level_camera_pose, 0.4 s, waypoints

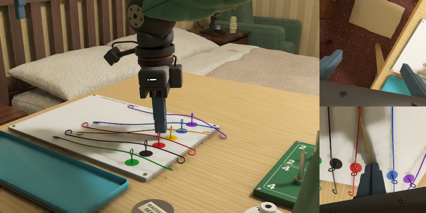R 1 297 685, 7 100 -1, 13 0 99, 1. L -360 115 909, 0 100 0, 91 0 -42, 110. Camera 329, 0 35 94, 100 0 0
R500574421507600499513500599001 L410529477500600500591500458110

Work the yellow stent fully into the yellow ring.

R500574421507600499513500599008
